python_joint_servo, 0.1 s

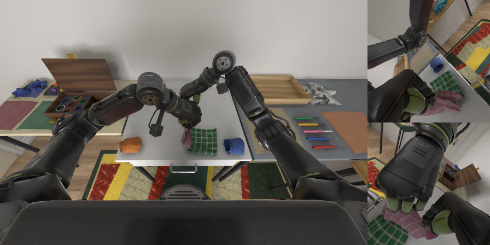R joints 54 18 -38 96 77 -97 -29, 444 -24 961, -7 0 -100, 1 100 0, 0, tips 15 37 126, 20 50 125, 4 50 125, -12 47 121, -27 48 109. L joints 60 26 -59 123 70 -80 -9, 357 -21 962, 16 0 -99, 1 100 0, 0, tips 14 -36 125, 21 -49 125, 5 -49 127, -12 -47 122, -27 -49 109. Torso joints 401. Base. Head 0 55. Camera 95 0 1363, 57 0 -82, 0 -100 0
right.servo_j([0.936, 0.307, -0.657, 1.677, 1.347, -1.694, -0.513])
right.gripper.move(0.000)
right.move_thumb(0.015, 0.037, 0.126)
right.move_index(0.020, 0.050, 0.125)
right.move_middle(0.004, 0.050, 0.125)
right.move_ring(-0.012, 0.047, 0.121)
right.move_little(-0.027, 0.048, 0.109)
left.servo_j([1.050, 0.455, -1.028, 2.143, 1.220, -1.393, -0.154])
left.gripper.move(0.000)
left.move_thumb(0.014, -0.036, 0.125)
left.move_index(0.021, -0.049, 0.125)
left.move_middle(0.005, -0.049, 0.127)
left.move_ring(-0.012, -0.047, 0.122)
left.move_little(-0.027, -0.049, 0.109)
torso.move(0.401)
base.move(0.000, 0.000, 0.000)
head.move(-0.002, 0.961)

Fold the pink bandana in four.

right.servo_j([0.909, 0.312, -0.663, 1.748, 1.343, -1.695, -0.461])
right.move_thumb(0.017, 0.061, 0.117)
right.move_index(0.020, 0.040, 0.121)
right.move_middle(0.005, 0.045, 0.123)
right.move_ring(-0.012, 0.048, 0.121)
right.move_little(-0.028, 0.049, 0.109)
left.servo_j([1.036, 0.473, -1.030, 2.207, 1.210, -1.403, -0.112])
left.move_thumb(0.017, -0.057, 0.118)
left.move_index(0.020, -0.040, 0.122)
left.move_middle(0.005, -0.042, 0.123)
left.move_little(-0.027, -0.048, 0.109)
head.move(-0.004, 0.961)
